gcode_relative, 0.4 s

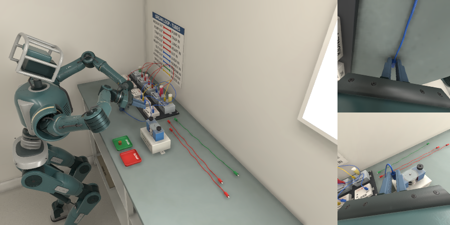R 502 -244 214, 85 -30 -43, -34 -94 0, 13. L 475 72 15, -12 34 -93, -94 -33 0, 13. Base. Camera 66 -1386 973, 38 74 -55, 89 -45 2

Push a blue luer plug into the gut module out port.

T1 G91 G1 X11.7 Y21.7 Z11.7 A-0.2 B-0.4 C1.5 S0.5
T2 G91 G1 X2.1 Y-0.4 Z34.2 A-3.1 B-4.7 C4.2 S0.0
